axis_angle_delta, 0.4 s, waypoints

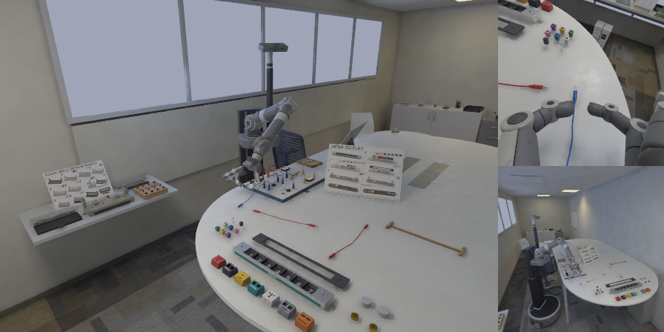R 775 -213 100, 48 -52 -70, -64 -76 12, 20, tips 0 -23 157, 30 125 157, 0 21 160, -30 124 157. Base. Camera 2302 -458 798, -92 17 -35, 19 98 -2

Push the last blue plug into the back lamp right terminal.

position: 0.0 -0.1 -3.9; rotation: 0.47 -0.86 0.17 0.3; gripper: 2.0; thumb: 0.0 0.0 0.0; index: 0.0 0.0 0.0; middle: 0.0 0.0 0.0
base: 0.0 0.0 0.0
